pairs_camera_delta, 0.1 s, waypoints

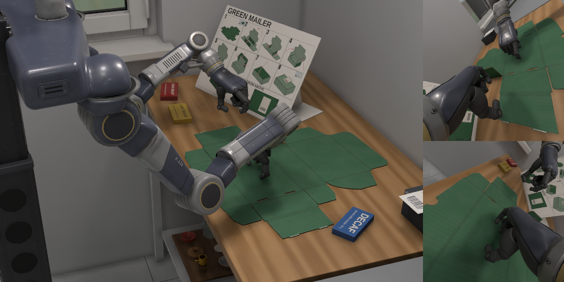R 120 82 1783, 2 87 49, -41 -45 80, 40, tips 15 9 115, 15 84 117, 6 44 74, -10 40 66, -22 39 60. L 69 -81 1934, 18 92 36, -76 -10 64, 28, tips 16 -17 106, 16 -76 107, 6 -44 74, -10 -40 66, -21 -39 60. Base. Camera 1769, 0 -87 -50

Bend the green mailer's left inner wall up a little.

R: position x=+0 y=+10 z=+3 rotation rx=-1.6 ry=+0.5 rz=-0.2 grip=+4 thumb thumb_x=+0 thumb_y=+1 thumb_z=+0 index index_x=-2 index_y=+9 index_z=+2 middle middle_x=+0 middle_y=+0 middle_z=+1 ring ring_x=+0 ring_y=+0 ring_z=+0 little little_x=+1 little_y=+0 little_z=+0 | L: position x=-30 y=+16 z=+32 rotation rx=+3.0 ry=+5.5 rz=+1.8 grip=-1 thumb thumb_x=+0 thumb_y=+0 thumb_z=+0 index index_x=+0 index_y=+0 index_z=+0 middle middle_x=+0 middle_y=+0 middle_z=+0 ring ring_x=+0 ring_y=+0 ring_z=+0 little little_x=+0 little_y=+0 little_z=+0 | base forward=+0 left=+0 turn_left=+0.0
